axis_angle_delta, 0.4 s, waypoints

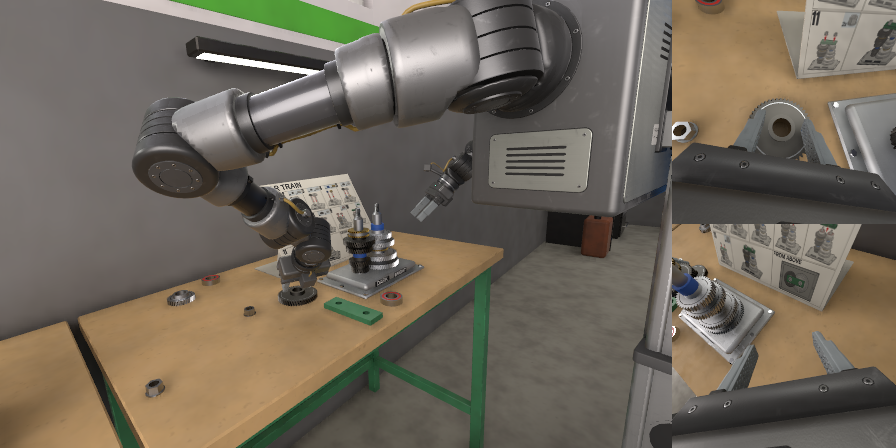R 569 -226 133, 42 57 -71, 80 -59 0, 76. L 550 255 36, 69 -15 -71, -22 -98 0, 51. Base. Camera -150 630 358, 79 -57 -22, -60 -80 -6

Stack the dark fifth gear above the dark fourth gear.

right position: 0.0 0.1 0.1
left position: 0.0 0.1 -0.8; rotation: -0.55 -0.80 -0.24 0.2
base: 0.0 0.0 0.0
